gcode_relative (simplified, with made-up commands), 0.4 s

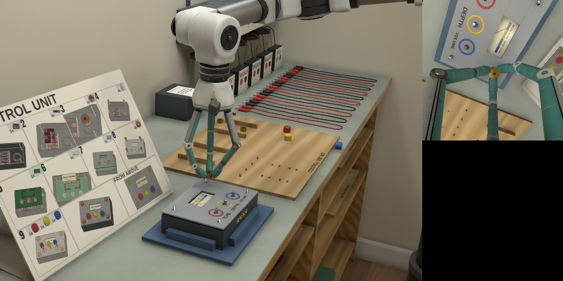R 488 151 93, 0 -1 -100, 100 -8 0, 12, tips 0 -10 198, 13 7 199, -10 7 199. Base. Camera 45 1179 616, 37 -85 -37, -91 -41 5

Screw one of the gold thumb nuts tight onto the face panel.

G91 G1 X18.5 Y85.9 Z-5.9 A0.1 B-0.2 C34.6 S0.0
